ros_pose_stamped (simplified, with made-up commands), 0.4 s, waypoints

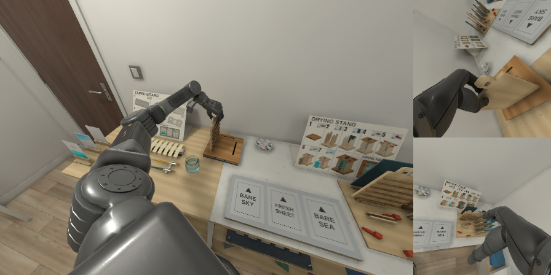R 461 -225 630, 0 0 -100, 100 0 0, 96, tips 15 -12 123, 21 106 124, 4 106 125, -13 107 122, -28 104 102. L 549 495 217, 32 11 -94, -45 89 -5, 6, tips 15 -34 125, 24 -55 126, 7 -55 126, -10 -43 57, -21 -39 54. Base. Head 46 42. Camera 50 61 670, 52 53 -67, 72 -70 0
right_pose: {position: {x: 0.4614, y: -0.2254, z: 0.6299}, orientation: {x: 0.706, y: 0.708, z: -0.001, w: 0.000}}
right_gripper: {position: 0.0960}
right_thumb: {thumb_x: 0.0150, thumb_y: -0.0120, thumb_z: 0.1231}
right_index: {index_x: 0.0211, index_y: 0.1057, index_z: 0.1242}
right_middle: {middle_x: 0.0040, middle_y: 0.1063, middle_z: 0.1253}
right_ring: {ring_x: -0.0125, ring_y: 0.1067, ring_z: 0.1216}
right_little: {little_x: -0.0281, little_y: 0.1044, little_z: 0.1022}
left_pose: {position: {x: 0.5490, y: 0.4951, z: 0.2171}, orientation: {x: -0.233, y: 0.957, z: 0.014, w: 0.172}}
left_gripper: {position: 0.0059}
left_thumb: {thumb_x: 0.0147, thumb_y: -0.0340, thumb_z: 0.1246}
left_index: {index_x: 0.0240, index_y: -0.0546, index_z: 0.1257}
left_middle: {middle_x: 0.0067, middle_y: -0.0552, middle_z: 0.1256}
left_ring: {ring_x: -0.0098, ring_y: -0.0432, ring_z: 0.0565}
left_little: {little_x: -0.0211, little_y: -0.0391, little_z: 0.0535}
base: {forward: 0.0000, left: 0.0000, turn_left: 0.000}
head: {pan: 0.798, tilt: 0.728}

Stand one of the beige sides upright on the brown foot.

right_pose: {position: {x: 0.4618, y: -0.2250, z: 0.6298}, orientation: {x: 0.706, y: 0.708, z: -0.001, w: 0.001}}
right_thumb: {thumb_x: 0.0149, thumb_y: -0.0120, thumb_z: 0.1231}
left_pose: {position: {x: 0.5487, y: 0.4954, z: 0.2157}, orientation: {x: -0.233, y: 0.957, z: 0.015, w: 0.171}}
left_gripper: {position: 0.0142}
left_thumb: {thumb_x: 0.0146, thumb_y: -0.0287, thumb_z: 0.1246}
left_index: {index_x: 0.0244, index_y: -0.0629, index_z: 0.1255}
left_middle: {middle_x: 0.0066, middle_y: -0.0625, middle_z: 0.1255}
left_ring: {ring_x: -0.0099, ring_y: -0.0428, ring_z: 0.0573}
left_little: {little_x: -0.0212, little_y: -0.0400, little_z: 0.0543}
base: {forward: 0.0001, left: 0.0000, turn_left: 0.000}
head: {pan: 0.795, tilt: 0.728}
